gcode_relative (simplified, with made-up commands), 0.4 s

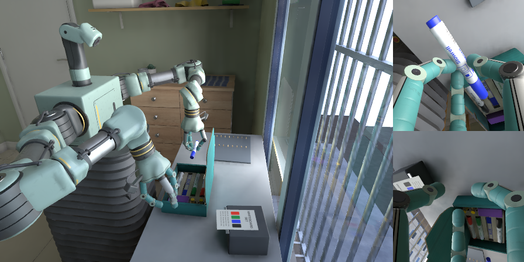R 408 -302 159, 34 0 -94, -66 71 -24, 39, tips 0 -28 146, 24 14 146, -24 14 146. L 406 108 91, 0 1 -100, 100 -2 0, 13, tips 0 20 147, 8 -7 145, -9 -7 145. Base. Camera 573 -820 626, -14 89 -44, 99 15 -2

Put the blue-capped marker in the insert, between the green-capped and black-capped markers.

T1 G91 G1 X0.1 Y-0.4 Z-0.2 A0.0 B0.0 C0.0 S39.6
T2 G91 G1 X-0.5 Y-89.8 Z-1.5 A0.0 B0.0 C0.0 S0.0
